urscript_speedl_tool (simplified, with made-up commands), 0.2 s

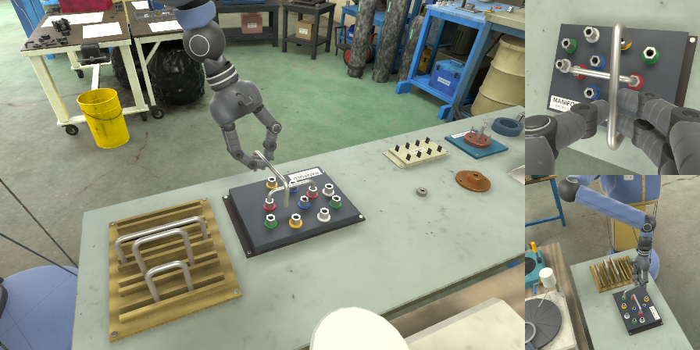R -6 412 573, 39 91 -10, -84 31 -45, 4, tips 0 -14 176, 15 13 178, -15 12 178. Camera 562, -1 63 78, 100 1 0

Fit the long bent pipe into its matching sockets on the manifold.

speedl(in_tool([0.025, -0.086, 0.076, -0.12, 0.15, 0.43]), a=5)
rq_move(255)
set_thumb([0.000, 0.000, 0.000])
set_index([0.000, 0.000, 0.000])
set_middle([0.000, 0.000, 0.000])
